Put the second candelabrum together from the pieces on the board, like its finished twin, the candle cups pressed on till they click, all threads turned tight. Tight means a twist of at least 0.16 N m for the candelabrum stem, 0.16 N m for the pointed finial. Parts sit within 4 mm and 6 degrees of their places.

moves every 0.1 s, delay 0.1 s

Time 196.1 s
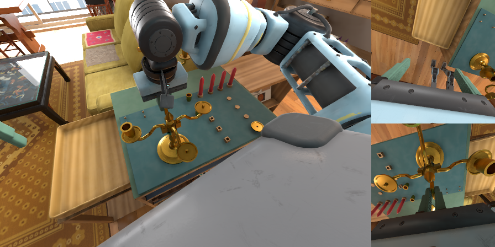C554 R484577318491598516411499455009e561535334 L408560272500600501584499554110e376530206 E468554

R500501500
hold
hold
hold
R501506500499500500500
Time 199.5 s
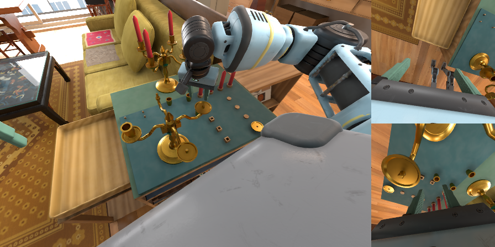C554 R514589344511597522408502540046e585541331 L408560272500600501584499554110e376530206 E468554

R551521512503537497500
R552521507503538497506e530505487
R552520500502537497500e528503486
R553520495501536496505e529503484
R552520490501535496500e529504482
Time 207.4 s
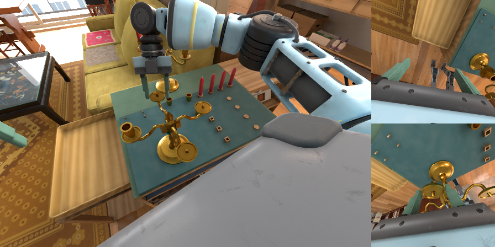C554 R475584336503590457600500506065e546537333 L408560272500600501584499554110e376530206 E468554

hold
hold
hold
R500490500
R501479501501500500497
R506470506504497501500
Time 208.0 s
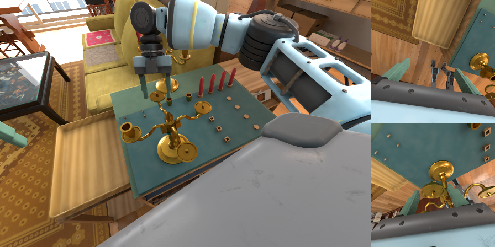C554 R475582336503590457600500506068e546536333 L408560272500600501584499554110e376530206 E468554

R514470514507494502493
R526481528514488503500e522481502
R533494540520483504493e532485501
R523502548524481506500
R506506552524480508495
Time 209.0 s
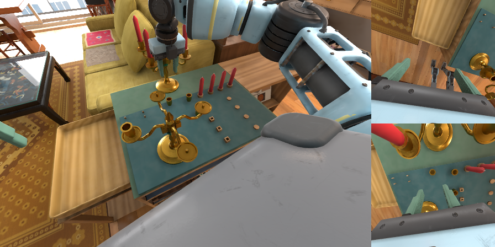C554 R481583370491599511586502551047e557533334 L408560272500600501584499554110e376530206 E468554

R493555507504497502500e497526500
R496554504e496525499
R498548503501499501500e495522499
R499537501
R499523500
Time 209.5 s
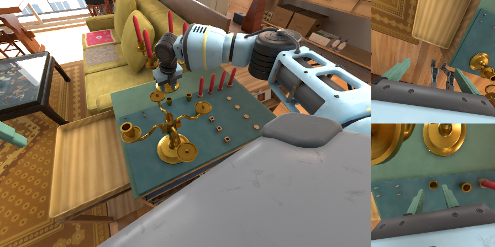C554 R477611374488598517583501556044e555545334 L408560272500600501584499554110e376530206 E468554

R500514499
R500508500
R500505500
hold
hold
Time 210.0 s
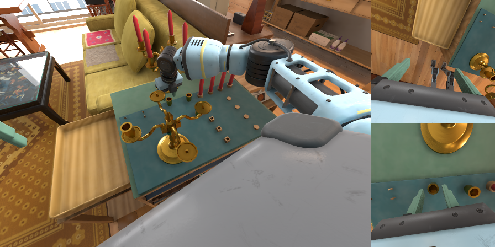C554 R477619374487598517583501556044e554549334 L408560272500600501584499554110e376530206 E468554

R500500500
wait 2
R500509501
R499517502
R498520502501500500500
R499518502
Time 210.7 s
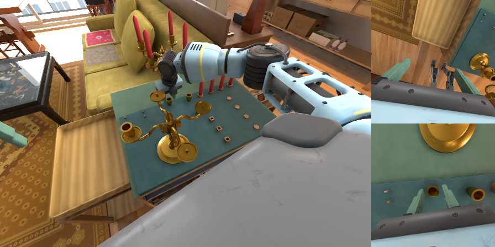C554 R477623375487598517583501556044e553552333 L408560272500600501584499554110e376530206 E468554

R499511500
R500503500
hold
R500500500500501500473
R500500500
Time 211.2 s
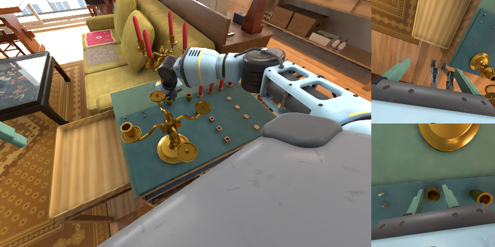C554 R477627375487598518583501555043e551554333 L408560272500600501584499554110e376530206 E468554

R500500500500500500500
hold
hold
hold
R500490500
R500478500
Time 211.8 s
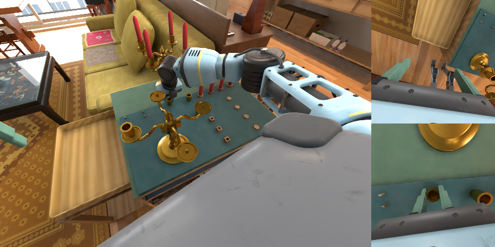C554 R477627375487598518583501555027e551554333 L408560272500600501584499554110e376530206 E468554

R500466500e505481503
R499461499e505478503
R499458499e505478502
R500457499499500500500e505480501
R499453499e502479501
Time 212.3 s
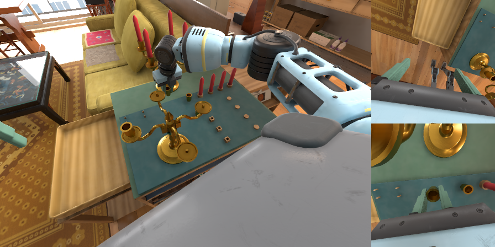C554 R477608375487598518583501555027e554545334 L408560272500600501584499554110e376530206 E468554

R499451497e502477500
R499448497e501474499
R499447496
R500448495
R499449495
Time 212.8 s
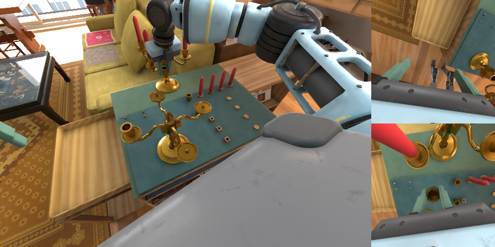C554 R476580373487598518583501555027e555533334 L408560272500600501584499554110e376530206 E468554

R499448494
R499448492e494474495
R499448491e494472493
R499449489e492474493
R498450486499500500500e491476492
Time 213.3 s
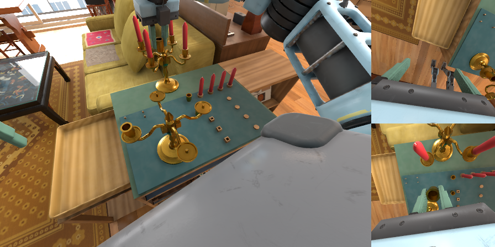C554 R476552369487598518583501555027e553519332 L408560272500600501584499554110e376530206 E468554

R498451482e492475491
R498455477e492476491
R498458471500500499500e495478490
R497469463499500499500e498483492
R496484457e503488495
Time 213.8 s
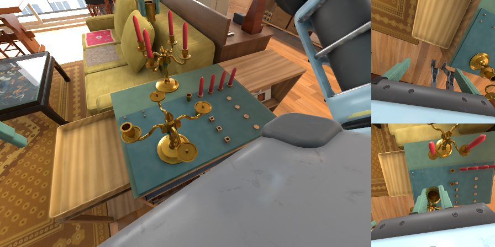C554 R475528356488598517583501555027e550507327 L408560272500600501584499554110e376530206 E468554

R497509461499500499500
R498531469
R499546480
R499551488
R499553492e507522509
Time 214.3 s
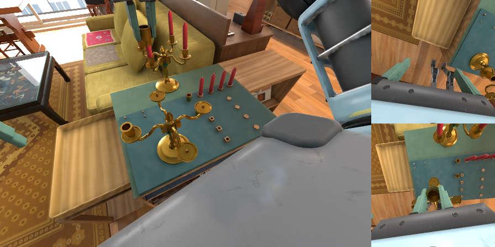C554 R474540340489598516583500555027e554509328 L408560272500600501584499554110e376530206 E468554

R500552495
R501549497
R501544499
R500533499
R500521500
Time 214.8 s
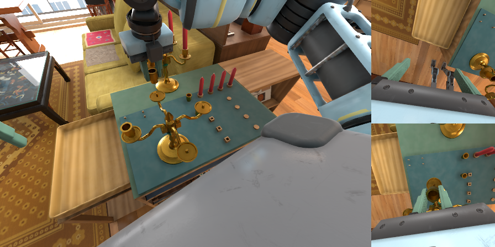C554 R474566338489598516583501555027e557521332 L408560272500600501584499554110e376530206 E468554

R500512500
R500507500
R500503500
hold
hold
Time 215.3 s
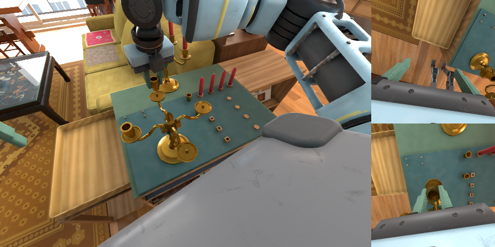C554 R474571338489598516583501555027e558525333 L408560272500600501584499554110e376530206 E468554

R500500499
hold
R500500500
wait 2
R499507500499500499500e500500500
R499514500e497502500
R499514500
R500509500
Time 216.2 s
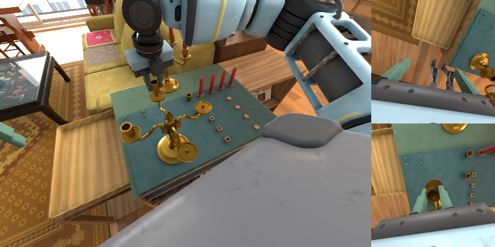C554 R474574337490598515583500555027e557524333 L408559271500600501584499554110e376529206 E468554

R500505500
R501508500
R500509500
R500510499
R500511499
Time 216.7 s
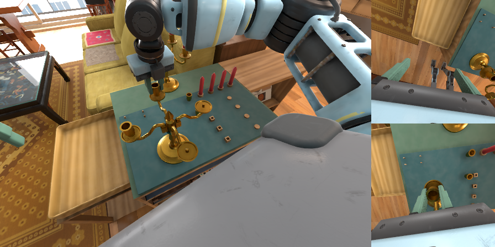C554 R474577337489598515583501555027e557526333 L408558271500600501584499554110e376529206 E468554

R501512499
hold
hold
R501503499
R501499499
R500497500
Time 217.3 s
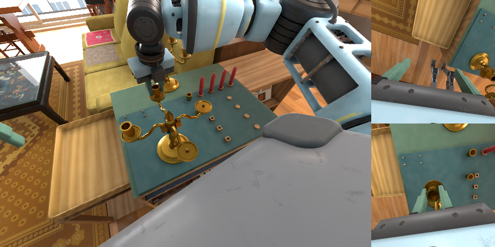C554 R474578337489598515584501555027e557527333 L408558271500600501584499554110e376529206 E468554

R500495500
R500495500
R500496501
R500497501
hold
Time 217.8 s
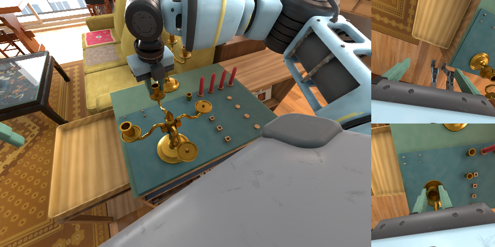C554 R474577337490598514583501555027e557526333 L408558271500600501584499554110e376529206 E468554

R499498501
hold
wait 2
R500501501
R500504501500500501514
R500504501
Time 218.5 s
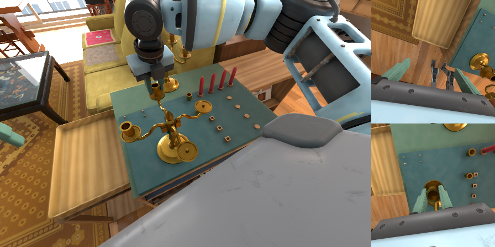C554 R474576337490598514583501555027e557526333 L408558271500600501584499554110e376529206 E468554

R500502500500500500500
hold
hold
hold
R500490500
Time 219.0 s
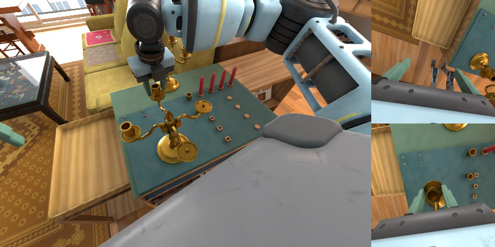C554 R474578337489598514583501555041e558527333 L408558271500600501584499554110e376529206 E468554

R501479500500501500500
R506471502499505500500
R513473506496510500500
R527489514492519500500
R540509519488528499500e530507501
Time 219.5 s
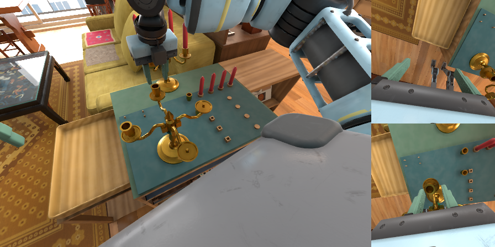C554 R478566339491599512589503546041e559523333 L408558271500600501584499554110e376529206 E468554

R544521521487531499500e535511500
R543524520488531499500
R540529518488530499500
R537533517489527500500
R533539516490524500500
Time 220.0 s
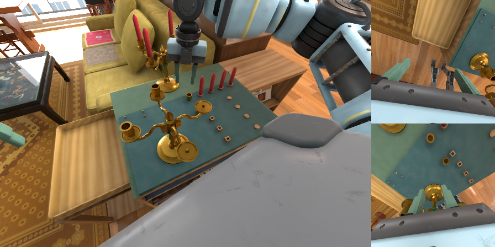C554 R500579350493600493599506490041e577530333 L408559271500600501584499554110e376529206 E468554

R528543514492520499503
R522547511494516499500e514518497
R517549508496512500500e511516497
R511548505497508500500e506517498
R507544504498505500500e501516499
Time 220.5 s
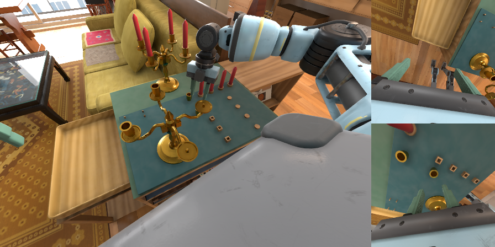C554 R513603356490598482591502459044e587540331 L408558271500600501584499554110e376529206 E468554

R503533502
R501522501500501500500
R500514499
R500508500
hold
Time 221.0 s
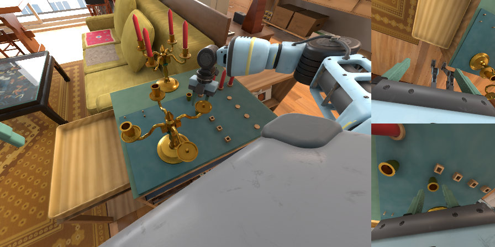C554 R514617357489598481590501456044e586547331 L408559271500600501584499554110e376529206 E468554

R500501500
hold
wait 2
R500509499
R500518498501500499500
R500521497
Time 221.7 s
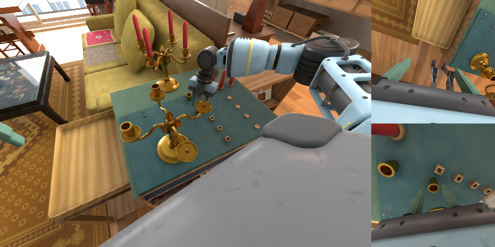C554 R514619357489598481590501456044e586547331 L408559271500600501584499554110e376529206 E468554

R499518498
R500512499
hold
hold
R500499500500500500473
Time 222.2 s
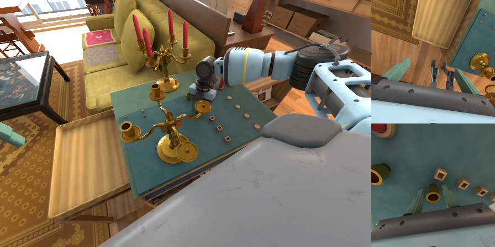C554 R514627356490598482590501456044e585551331 L408559271500600501584499554110e376529206 E468554

hold
R500500500
hold
hold
hold
R500490500
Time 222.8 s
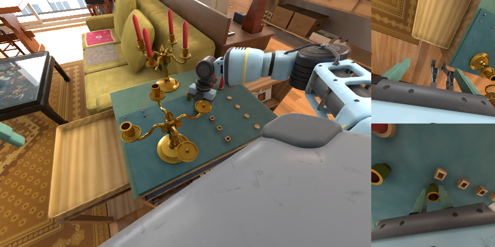C554 R514626356490598482590501456027e585551331 L408559271500600501584499554110e376529206 E468554

R500478500
R499467500e505484500
R499461499e505482500
R498454498500499500500e506481499
R497450496e502481500
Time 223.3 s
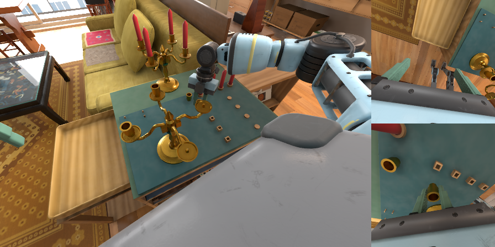C554 R514611356490598482590501456027e587545331 L408558271500600501584499554110e376529206 E468554

R496448495500498500500e500480500
R495448493499497500500
R493450490499495500500
R491451488500494500500
R488453484500492500500
